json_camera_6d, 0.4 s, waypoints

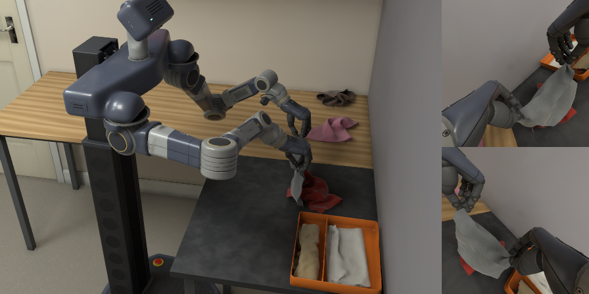R 260 57 1663, 19 77 60, 97 -24 0, 0, tips 15 40 123, 21 54 126, 3 52 124, -13 47 122, -28 49 109. L 288 -38 1812, 15 90 41, -89 -5 45, 0, tips 15 -36 125, 21 -50 125, 4 -48 126, -12 -47 122, -28 -49 109. Base. Camera 1129, -1 -84 -54
{"right": {"position": [0.260, 0.057, 1.663], "rotation": [-0.146, -0.587, 0.796, 0.972, -0.236, 0.004], "gripper": 0.000, "thumb": [0.015, 0.040, 0.123], "index": [0.021, 0.054, 0.126], "middle": [0.003, 0.052, 0.124], "ring": [-0.013, 0.047, 0.122], "little": [-0.028, 0.049, 0.109]}, "left": {"position": [0.288, -0.038, 1.812], "rotation": [-0.427, 0.432, -0.794, -0.891, -0.054, 0.450], "gripper": 0.000, "thumb": [0.015, -0.036, 0.125], "index": [0.021, -0.050, 0.125], "middle": [0.004, -0.048, 0.126], "ring": [-0.012, -0.047, 0.122], "little": [-0.028, -0.049, 0.109]}, "base": [0.000, 0.000, 0.000]}

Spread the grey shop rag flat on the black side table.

{"right": {"position": [0.229, 0.075, 1.679], "rotation": [-0.134, -0.585, 0.800, 0.978, -0.207, 0.013], "gripper": 0.000, "thumb": [0.018, 0.057, 0.116], "index": [0.020, 0.042, 0.121], "middle": [0.004, 0.049, 0.123], "ring": [-0.013, 0.048, 0.122], "little": [-0.028, 0.050, 0.109]}, "left": {"position": [0.257, -0.021, 1.828], "rotation": [-0.425, 0.429, -0.797, -0.897, -0.086, 0.433], "gripper": 0.000, "thumb": [0.016, -0.048, 0.121], "index": [0.020, -0.042, 0.122], "middle": [0.004, -0.044, 0.124], "ring": [-0.012, -0.047, 0.122], "little": [-0.028, -0.049, 0.109]}, "base": [0.000, 0.000, 0.000]}
